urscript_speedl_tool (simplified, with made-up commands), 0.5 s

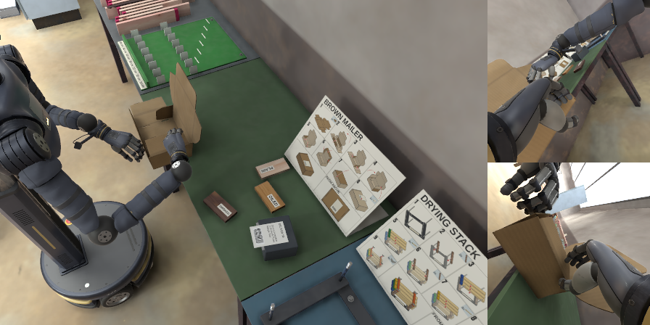R -256 1045 908, 16 67 72, -61 -51 61, 36, tips 15 21 125, 21 71 125, 4 73 126, -12 73 121, -28 75 110. L -437 1092 869, 46 87 -19, -80 50 33, 37, tips 15 -21 124, 21 -73 125, 4 -73 125, -12 -73 122, -26 -73 109. Base. Camera 1933, 0 79 61, 100 0 0

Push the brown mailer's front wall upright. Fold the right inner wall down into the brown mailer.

right: speedl(in_tool([0.028, -0.011, 0.015, 0.39, -0.13, -0.06]), a=5)
right: rq_move(217)
right: set_thumb([0.001, 0.017, -0.004])
right: set_index([0.000, 0.002, -0.002])
right: set_middle([0.000, -0.004, -0.002])
right: set_ring([0.000, -0.009, 0.000])
right: set_little([0.000, -0.010, 0.000])
left: speedl(in_tool([-0.005, -0.006, -0.001, 0.00, 0.00, 0.00]), a=5)
left: rq_move(157)
left: set_thumb([0.000, 0.000, 0.000])
left: set_index([0.000, 0.000, 0.000])
left: set_middle([0.000, 0.000, 0.000])
left: set_ring([0.000, 0.000, 0.000])
left: set_little([-0.004, -0.001, 0.000])
set_base([0.000, 0.000, 0.000])
